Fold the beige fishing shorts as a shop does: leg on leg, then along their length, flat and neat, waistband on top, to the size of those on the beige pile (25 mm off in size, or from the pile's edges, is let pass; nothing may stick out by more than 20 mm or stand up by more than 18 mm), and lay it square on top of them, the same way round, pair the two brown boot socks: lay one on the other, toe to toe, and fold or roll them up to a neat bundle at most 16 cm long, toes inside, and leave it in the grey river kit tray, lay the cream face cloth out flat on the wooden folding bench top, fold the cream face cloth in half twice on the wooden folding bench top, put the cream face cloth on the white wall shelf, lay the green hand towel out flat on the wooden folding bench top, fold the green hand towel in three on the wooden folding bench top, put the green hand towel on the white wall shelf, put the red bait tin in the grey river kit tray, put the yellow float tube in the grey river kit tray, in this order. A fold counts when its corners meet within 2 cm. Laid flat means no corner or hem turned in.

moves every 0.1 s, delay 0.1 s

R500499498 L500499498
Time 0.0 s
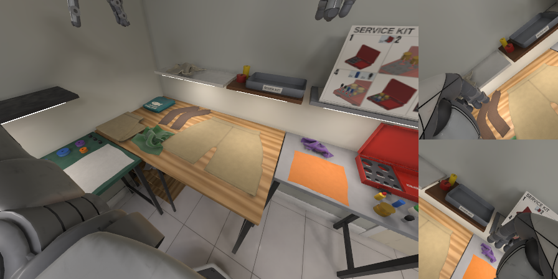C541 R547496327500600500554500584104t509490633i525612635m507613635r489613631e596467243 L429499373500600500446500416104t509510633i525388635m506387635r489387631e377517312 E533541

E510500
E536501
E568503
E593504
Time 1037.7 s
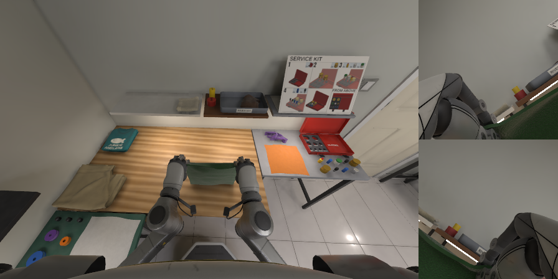C548 R531626331499560580499420560000t517542635i525553635m508555637r489551632e582640208 L475626334508560580494580440000t517459635i525448635m506447636r489449631e411640217 E500548

R502476508502501500500t506545474 L500477509502499500500t506455474e502504520
R501477508t506545474 L500476508t506455475
R501477508t506545474 L500477507t506455475
R501481506501500500500t506545474 L500481505501500500500t506455475
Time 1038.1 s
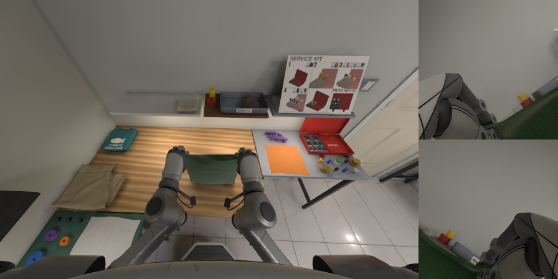C548 R531616335499559581500419559000t517542635i525553635m508555637r489551632e580642215 L475616338508558581494581442000t517459635i525448635m506447636r489449631e412642225 E500548

R501486503t506545474 L500486503t506455475
R501492501501501499500t506545474e502501508 L500491501t506455475
Rt506545474 Lt506455475
Rt506545474 Lt506455475
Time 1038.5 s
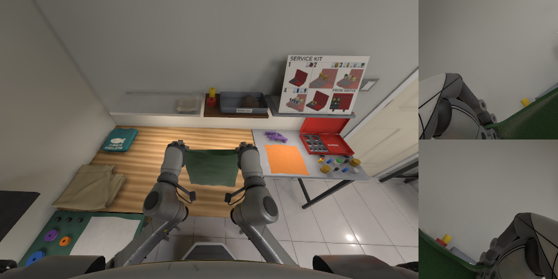C548 R531611337499558582499418558000t517542635i525553635m508555637r489551632e579643220 L475611339509558581494582443000t517459635i525448635m506447636r489449631e413643230 E500548

Rt506545474 Lt506455475
Rt506545474 Lt506455475
Rt506545474 Lt506455475
Rt506545474 Lt506455475
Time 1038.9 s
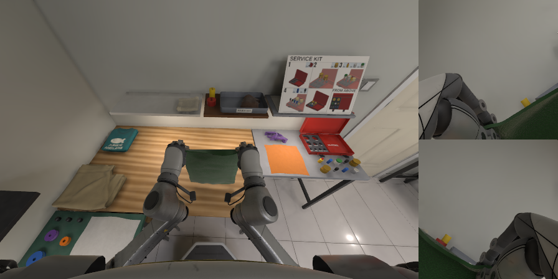C548 R531611337499558582499418558000t517542635i525553635m508555637r489551632e579643221 L475611339509558581494582443000t517459635i525448635m506447636r489449631e413643230 E500548

Rt506545474 Lt506455475
Rt506545474 Lt506455475
Rt506545474 Lt506455475
Rt506545474 Lt506455475
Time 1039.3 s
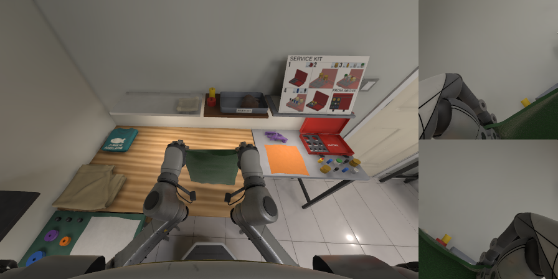C548 R531611337499558582499418558000t517542635i525553635m508555637r489551632e579643221 L475611339509558581494582443000t517459635i525448635m506447636r489449631e414643230 E500548

Rt506545474 Lt506455475
Rt506545474 Lt506455475
Rt506545474 Lt506455475
Rt506545474 Lt506455475
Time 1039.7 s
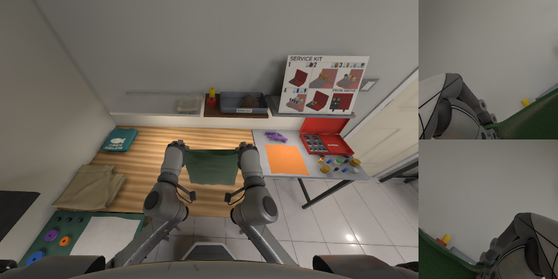C548 R531611337499558582499418558000t517542635i525553635m508555637r489551632e579643221 L475611339509558581494582443000t517459635i525448635m506447636r489449631e414643230 E500548

Rt506545474 Lt506455475
Rt506545474 Lt506455475
Rt506545474 Lt506455475
Rt506545474 Lt506455475
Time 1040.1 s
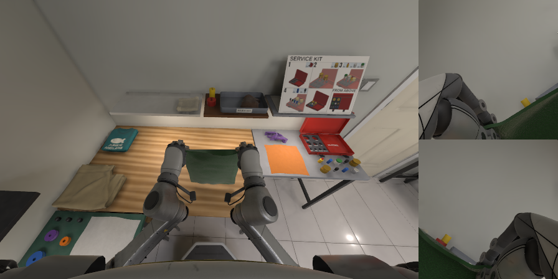C548 R531611337499558582499418558000t517542635i525553635m508555637r489551632e579643221 L475611339509558581494582443000t517459635i525448635m506447636r489449631e414643230 E500548

Rt506545474 Lt506455475
Rt506545474 Lt506455475
Rt506545474 Lt506455475
Rt506545474 Lt506455475
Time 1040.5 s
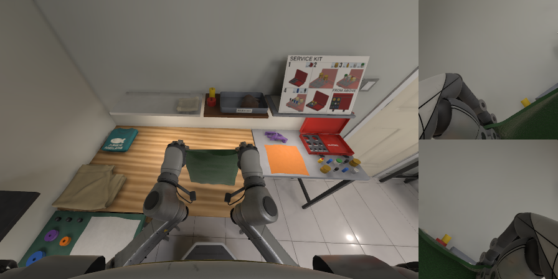C548 R531611337499558582499418558000t517542635i525553635m508555637r489551632e579643221 L475611339509558581494582443000t517459635i525448635m506447636r489449631e414643230 E500548

Rt506545474 Lt506455475
Rt506545474 Lt506455475
Rt506545474 Lt506455475
Rt506545474 Lt506455475
R501502499t506545474 L499503499t506455475
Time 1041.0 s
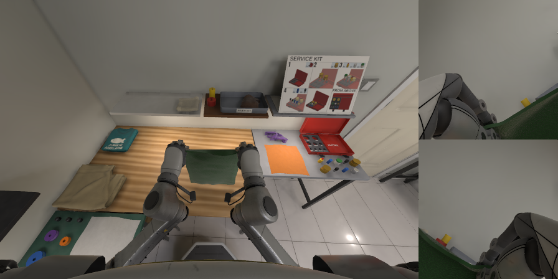C548 R531611337499558582499418558000t517542635i525553635m508555637r489551632e579643221 L475611339509558581494582443000t517459635i525448635m506447636r489449631e414643230 E500548

R501505499t506545474 L499506499t506455475
R501509498499500500500t506545474 L499509498499499501500t506455475
R501511497498500500500t506545474 L499511497498499501500t506455475
R501512496497501500500t506545474 L500512496497500500500t506455475e496499496
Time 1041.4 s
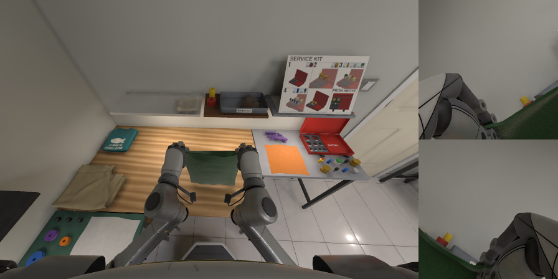C548 R531614337499558581499419558000t517542635i525553635m508555637r489551632e580643219 L475614339508558581494581442000t517459635i525448635m506447636r489449631e414642229 E500548

R501512495497501500500t506545474 L499512495497500500500t506455475
R500511493497500500500t506545474 L498511493t506455475
R500510490497500500500t506545474 L499509490498500501500t506455475
R500509488t506545474 L499509489497500501500t506455475
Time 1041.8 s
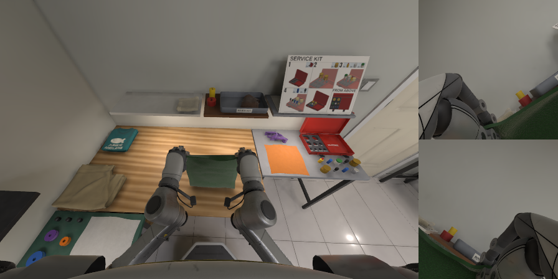C548 R531619334499562579499421562000t517542635i525553635m508555637r489551632e580642214 L475619336508561579494579439000t517459635i525448635m506447636r489449631e413642224 E500548

R500509488498500500500t506545474 L499509489497499500500t506455475
R500509489498500500500t506545474 L498510490498499500500t506455475
R500509490498501500500t506545474 L498510490498500500500t506455475
R500510490498501500500t506545474e503497491 L498509490498500501500t506455475
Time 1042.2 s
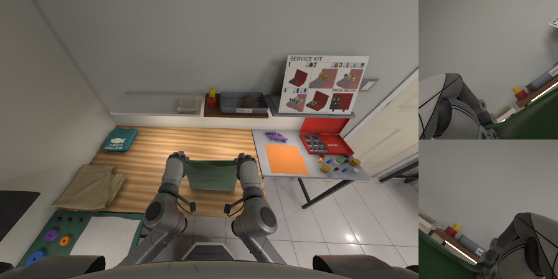C548 R530623330499564577500423564000t517542635i525553635m508555637r489551632e579641209 L474623333508564577494577436000t517459635i525448635m506447636r489449631e412641219 E500548

R500510490498500499500t506545474e504497491 L498509489498500501500t506455475
R500509490498500499500t506545474e503496490 L499510489498500500500t506455475
R500509489498500500500t506545474 L499510490498500500500t506455475
R500510489498500500500t506545474 L499510490498499501500t506455475
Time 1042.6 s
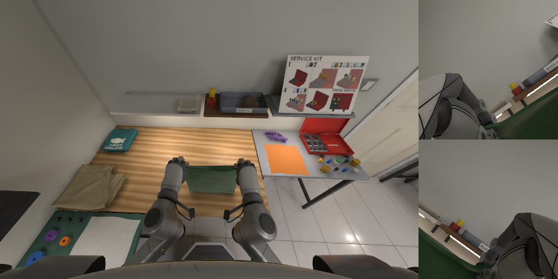C548 R530626326499566575499425566000t517542635i525553635m508555637r489551632e580640206 L474627329508566575494575435000t517459635i525448635m506447636r489449631e411640216 E500548

R500510490497500500500t506545474 L499510490498499501500t506455475e496497491
R500510490t506545474 L499510490498500500500t506455475
R500510490498501500500t506545474 L498510490498500500500t506455475
R500510490498501500500t506545474 L498510490498500500500t506455475
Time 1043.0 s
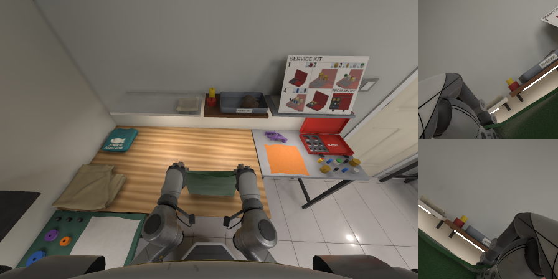C548 R530630322499568574499426568000t517542635i525553635m508555637r489551632e581638201 L474631325507568573493574433000t517459635i525448635m506447636r489449631e410639212 E500548

R500510490498500500500t506545474 L498510490497500500500t506455475
R500510490498500500500t506545474 L499510490t506455475
R501510490498500500500t506545474 L499509490498500501500t506455475
R501510491498500500500t506545474 L499510490498500501500t506455475
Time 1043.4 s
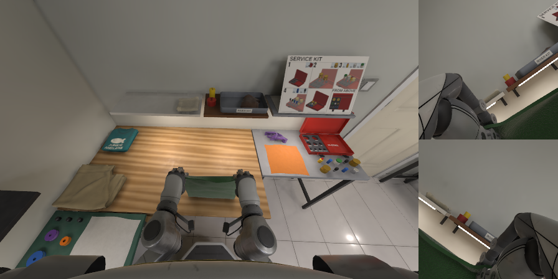C548 R529634318499570572500428570000t517542635i525553635m508555637r489551632e581636197 L474635321508570571493572431000t517459635i525448635m506447636r489449631e409637207 E500548

R500510491498501499500t506545474 L498510491t506455475
R500510490t506545474 L498510491498499500500t506455475
R500510490498500500500t506545474 L498510490t506455475
R500510491t506545474 L499510490t506455475
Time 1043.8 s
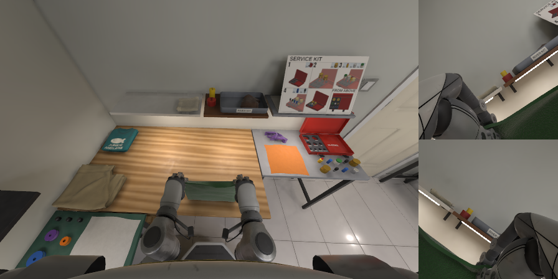C548 R529638314500571570499430571000t517542635i525553635m508555637r489551632e581634193 L473639317507572569493570429000t517459635i525448635m506447636r489449631e409635203 E500548

R500511491t506545474 L499511491499500501500t506455475
R500511490499500500500t506545474 L499511491498500501500t506455475
R500510490498500500500t506545474 L498510491498500500500t506455475e494496494
R500510491t506545474 L498510490498500500500t506455475
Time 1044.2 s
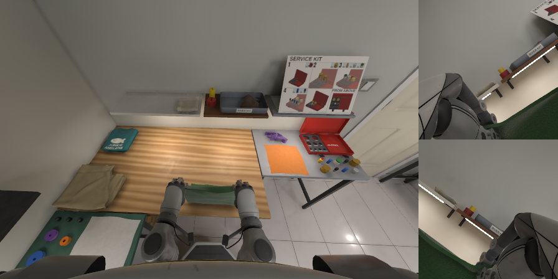C548 R529642311499572569499431572000t517542635i525553635m508555637r489551632e582632189 L473643313507573568493569428000t517459635i525448635m506447636r489449631e408634199 E500548

R500510491498501500500t506545474e504496495 L498510490t506455475
R501509492t506545474 L499509492t506455475
R501507494t506544474 L499507495499500500500t506455475
R501505497499500499500t506544474 L499504497t506455475
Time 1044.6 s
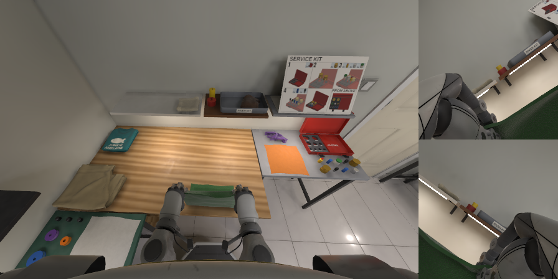C548 R529646307499574568500432574000t517542635i525553635m508555637r489551632e584631187 L473647310507574567493568427000t517459635i525448635m506447636r489449631e407632196 E500548

Rt506544474 Lt506455475
Rt506544474 Lt506455475
Rt506544474 Lt506455475
R501500499t506544474 Lt506455475
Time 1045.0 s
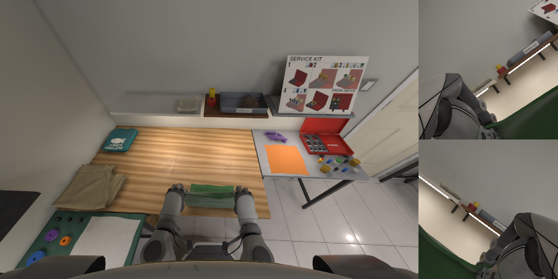C548 R529647307499574567499433574000t517542635i525553635m508555637r489551632e584630187 L473647309507574567493567426000t517459635i525448635m506447636r489449631e406631195 E500548

Rt506544474 Lt506455475
Rt506544474 Lt506455475
Rt506544474 Lt506455475
Rt506544474 Lt506455475
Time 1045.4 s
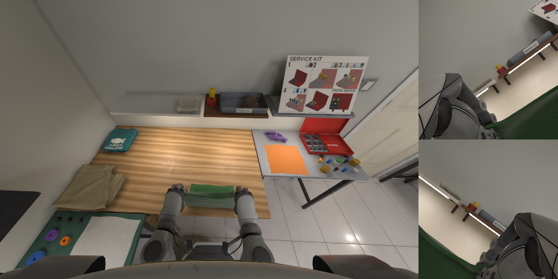C548 R529647307499574567499433574000t517542635i525553635m508555637r489551632e584630187 L473647309507574567493567426000t517459635i525448635m506447636r489449631e406631195 E500548

Rt506544474 Lt506455475
Rt506544474 Lt506455475
Rt506544474 Lt506455475
Rt506544474 Lt506455475
